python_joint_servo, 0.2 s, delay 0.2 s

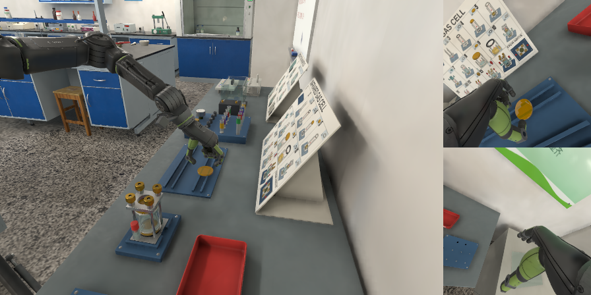R joints 116 37 -76 95 82 -98 56, 502 -147 423, 0 0 -100, 100 0 0, 96, tips 15 -12 123, 21 106 124, 4 106 125, -13 107 122, -28 104 102. L joints 71 88 -94 95 62 -34 40, 451 528 41, 2 0 -100, -97 -25 -1, 37, tips 15 -12 113, 15 -83 114, 6 -44 75, -10 -41 64, -21 -39 59. Torso joints 453. Base. Camera 787 -55 467, -38 79 -48, 90 44 1
right.servo_j([2.025, 0.646, -1.325, 1.656, 1.430, -1.712, 0.981])
right.gripper.move(0.096)
right.move_thumb(0.015, -0.012, 0.123)
right.move_index(0.021, 0.106, 0.124)
right.move_middle(0.004, 0.106, 0.125)
right.move_ring(-0.013, 0.107, 0.122)
right.move_little(-0.028, 0.104, 0.102)
left.servo_j([1.246, 1.530, -1.645, 1.665, 1.083, -0.595, 0.693])
left.gripper.move(0.037)
left.move_thumb(0.015, -0.012, 0.113)
left.move_index(0.015, -0.083, 0.114)
left.move_middle(0.006, -0.044, 0.075)
left.move_ring(-0.010, -0.041, 0.064)
left.move_little(-0.021, -0.039, 0.059)
torso.move(0.453)
base.move(0.000, 0.000, 0.000)

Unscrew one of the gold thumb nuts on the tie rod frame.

left.gripper.move(0.096)
left.move_thumb(0.016, 0.011, 0.123)
left.move_index(0.023, -0.104, 0.125)
left.move_middle(0.006, -0.104, 0.126)
left.move_ring(-0.010, -0.040, 0.065)
